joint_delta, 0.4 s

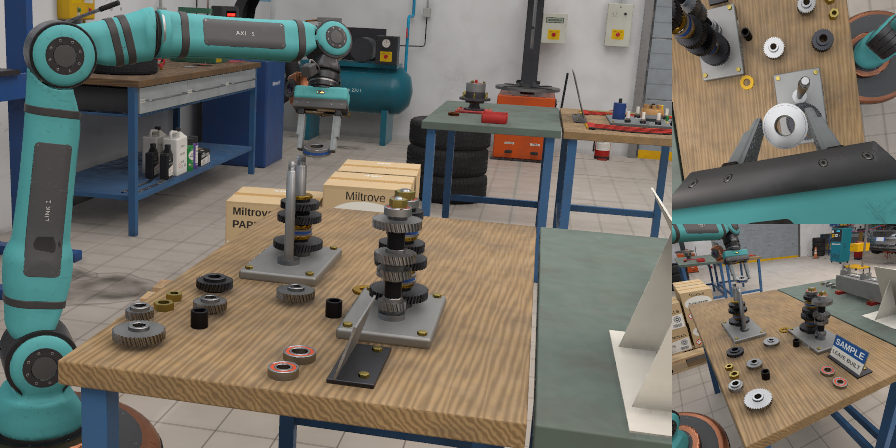R joints -38 1 91 -21 102 -58, 546 275 261, 3 -41 -91, -100 -7 0, 58. Base. Camera 983 -1557 536, -20 95 -23, 97 22 5

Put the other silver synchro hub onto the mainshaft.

R438503520427561536489 B500500500
